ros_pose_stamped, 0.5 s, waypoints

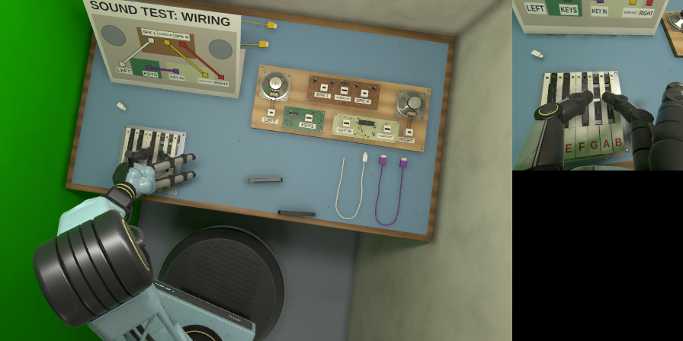R 491 353 74, 65 6 -75, 15 -99 6, 15, tips 0 -20 176, 30 118 162, 0 18 178, -30 125 157. Base. Camera 500 14 1205, 6 3 -100, 39 -92 -1
pose: {position: {x: 0.4907, y: 0.3534, z: 0.0737}, orientation: {x: -0.933, y: -0.080, z: -0.351, w: 0.000}}
gripper: {position: 0.0146}
thumb: {thumb_x: 0.0000, thumb_y: -0.0199, thumb_z: 0.1757}
index: {index_x: 0.0303, index_y: 0.1185, index_z: 0.1625}
middle: {middle_x: 0.0000, middle_y: 0.0180, middle_z: 0.1780}
ring: {ring_x: -0.0303, ring_y: 0.1248, ring_z: 0.1569}
base: {forward: 0.0000, left: 0.0000, turn_left: 0.000}

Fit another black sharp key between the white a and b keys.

pose: {position: {x: 0.5034, y: 0.1786, z: 0.0756}, orientation: {x: -0.921, y: 0.184, z: -0.331, w: -0.095}}
gripper: {position: 0.0137}
thumb: {thumb_x: 0.0000, thumb_y: -0.0200, thumb_z: 0.1757}
index: {index_x: 0.0303, index_y: 0.1255, index_z: 0.1555}
middle: {middle_x: 0.0000, middle_y: 0.0174, middle_z: 0.1779}
ring: {ring_x: -0.0303, ring_y: 0.1248, ring_z: 0.1571}
base: {forward: -0.0001, left: 0.0000, turn_left: 0.000}
